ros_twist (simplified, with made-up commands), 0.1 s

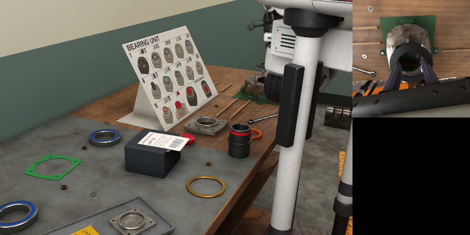R 612 -392 984, 0 -1 -100, 55 -84 1, 42. Base. Camera -319 827 1360, 72 -58 -38, -63 -78 0

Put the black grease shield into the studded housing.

twist: {linear: {x: -0.021, y: 0.011, z: -0.007}, angular: {x: 0.00, y: 0.00, z: 0.00}}
gripper: {position: 0.047}
cmd_vel: {linear: {x: 0.000, y: 0.000}, angular: {z: 0.00}}
